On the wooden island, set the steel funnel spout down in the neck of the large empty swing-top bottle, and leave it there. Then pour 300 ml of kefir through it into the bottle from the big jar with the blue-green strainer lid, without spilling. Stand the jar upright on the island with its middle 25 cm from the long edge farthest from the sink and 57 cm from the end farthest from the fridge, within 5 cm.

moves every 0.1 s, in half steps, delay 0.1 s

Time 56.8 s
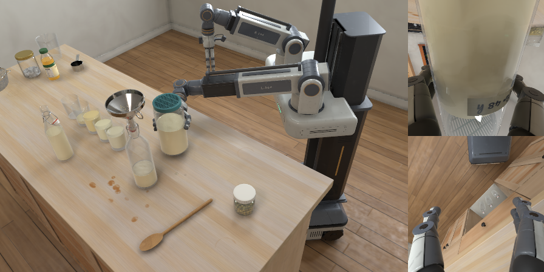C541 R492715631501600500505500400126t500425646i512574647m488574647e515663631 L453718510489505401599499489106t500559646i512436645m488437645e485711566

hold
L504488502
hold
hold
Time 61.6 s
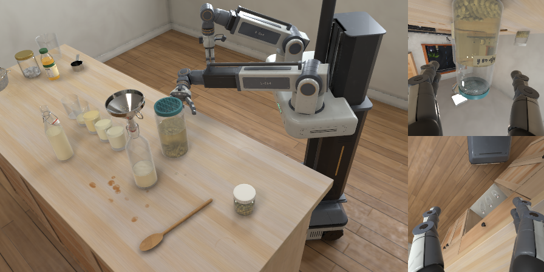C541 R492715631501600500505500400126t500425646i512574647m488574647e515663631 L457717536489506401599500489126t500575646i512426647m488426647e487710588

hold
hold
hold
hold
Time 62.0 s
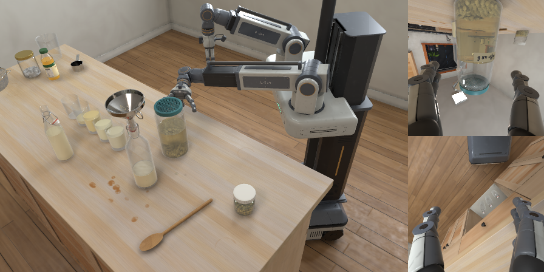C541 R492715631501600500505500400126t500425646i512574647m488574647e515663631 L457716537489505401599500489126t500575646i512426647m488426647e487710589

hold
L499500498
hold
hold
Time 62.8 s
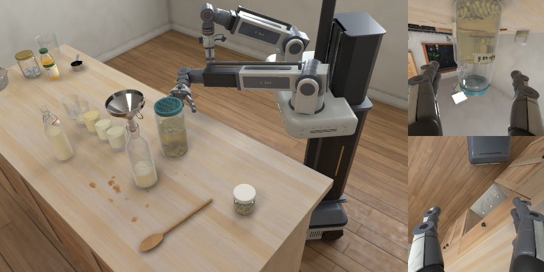C541 R492715631501600500505500400126t500425646i512574647m488574647e515663631 L456717537489505401599500489126t500575646i512426647m488426647e486710589

hold
hold
hold
hold
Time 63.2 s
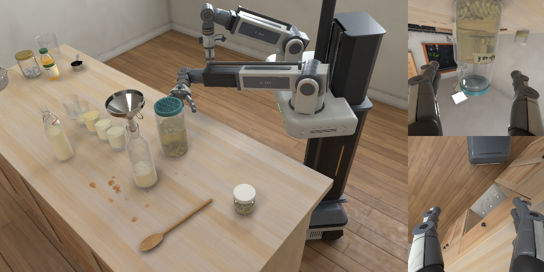C541 R492715631501600500505500400126t500425646i512574647m488574647e515663631 L456717537489505401599500489126t500575646i512426647m488426647e486710589

hold
L502498499
hold
hold
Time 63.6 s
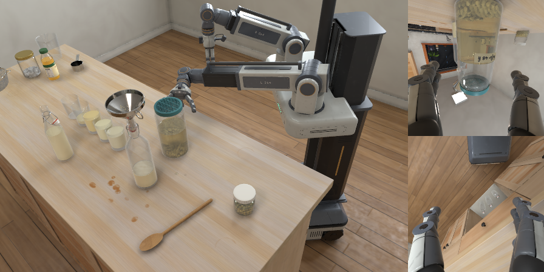C541 R492715631501600500505500400126t500425646i512574647m488574647e515663631 L456717537489505401599500489126t500575646i512426647m488426647e486710589

hold
hold
hold
hold
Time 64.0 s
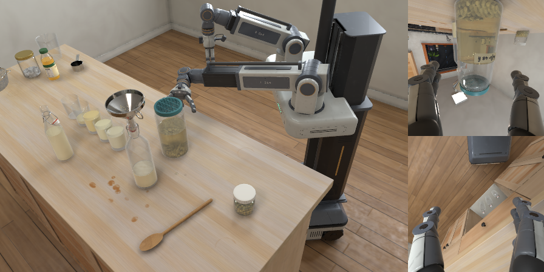C541 R492715631501600500505500400126t500425646i512574647m488574647e515663631 L456717537489505401599500489126t500575646i512426647m488426647e486710589

done
